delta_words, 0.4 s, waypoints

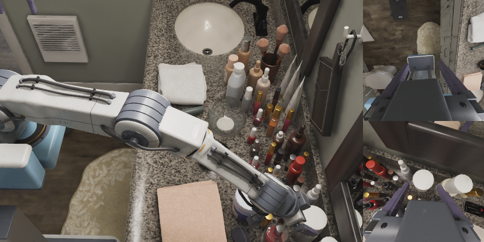R 312 886 359, 56 82 13, 22 0 -98, 76. L -452 626 849, 0 100 0, 100 0 -2, 80. Camera 1026, 0 80 60, 100 0 0

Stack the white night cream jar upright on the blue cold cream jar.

R right 28 down 46 away 8 tipaway 0 L right 0 tipaway 0
